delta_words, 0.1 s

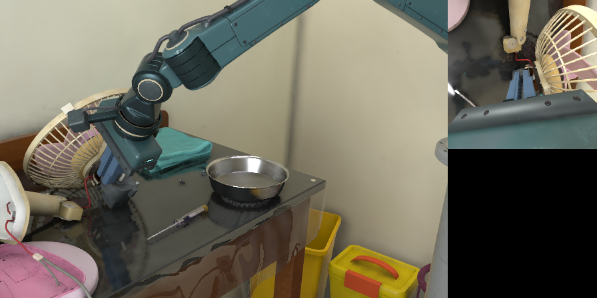R -170 352 811, -40 82 41, -58 -57 58, 6. Camera 426, 1 35 94, 100 -4 0

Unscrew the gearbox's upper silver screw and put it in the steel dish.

R left 1 up 1 away 2 tipnear 7 cw 15 tipleft 8 open 1
